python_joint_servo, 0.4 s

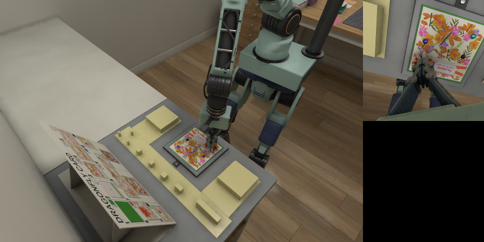R joints 13 40 18 117 -26 27 1, 458 16 35, 0 0 -100, 40 -92 0, 0. Torso joints 386. Base. Camera 967 293 778, -52 -43 -74, -64 77 0
arm.servo_j([0.233, 0.697, 0.318, 2.040, -0.455, 0.469, 0.011])
arm.gripper.move(0.000)
torso.move(0.386)
base.move(0.000, 0.000, 0.000)

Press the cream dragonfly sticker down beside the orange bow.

arm.servo_j([0.235, 0.694, 0.316, 2.051, -0.457, 0.461, 0.011])
